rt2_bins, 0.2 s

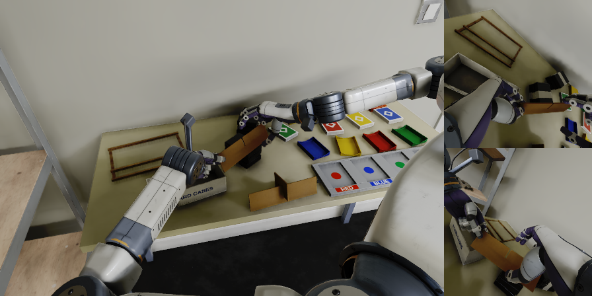R 550 -136 154, 40 32 -86, 83 27 48, 68, tips 15 5 124, 23 88 125, 6 88 125, -10 40 66, -21 39 60. L 566 -14 117, -11 -88 -47, -87 -15 48, 0, tips 15 -39 124, 24 -51 125, 6 -53 125, -10 -43 56, -22 -42 51. Base. Camera 69 378 671, 60 -49 -63, -65 -76 -3

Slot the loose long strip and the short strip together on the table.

0 121 128 125 135 149 147 76 128 128 128 128 128 128 128 128 128 128 128 128 128 128 128 119 123 127 129 109 122 254 128 128 128 128 128 128 128 128 128 128 128 128 128 128 128 128 128 128
